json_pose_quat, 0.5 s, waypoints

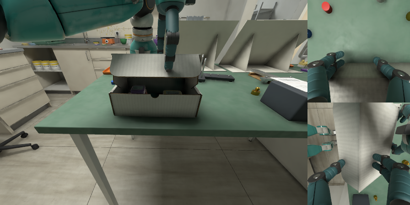R 477 -31 149, 0 1 -100, 100 2 0, 65, tips 0 -42 145, 12 41 147, -12 41 146. L 619 33 45, 21 1 -98, -11 -99 -3, 70, tips 0 44 146, 12 -43 146, -12 -43 147. Base. Head 0 32. Camera 198 0 201, 85 0 -52, 0 -100 0
{"right": {"position": [0.477, -0.031, 0.149], "rotation": [0.003, -0.701, -0.713, -0.006], "gripper": 0.065, "thumb": [0.000, -0.042, 0.145], "index": [0.012, 0.041, 0.147], "middle": [-0.012, 0.041, 0.146]}, "left": {"position": [0.619, 0.033, 0.045], "rotation": [0.012, -0.993, 0.055, -0.106], "gripper": 0.070, "thumb": [0.000, 0.044, 0.146], "index": [0.012, -0.043, 0.146], "middle": [-0.012, -0.043, 0.147]}, "base": [0.000, 0.000, 0.000], "head": [-0.002, 0.550]}

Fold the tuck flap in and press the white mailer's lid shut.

{"right": {"position": [0.473, -0.029, 0.137], "rotation": [-0.095, -0.711, -0.689, -0.100], "gripper": 0.060, "thumb": [0.000, -0.040, 0.146], "index": [0.012, 0.039, 0.147], "middle": [-0.012, 0.033, 0.146]}, "left": {"position": [0.614, 0.028, 0.047], "rotation": [0.004, -0.991, 0.086, -0.102]}, "head": [0.000, 0.550]}
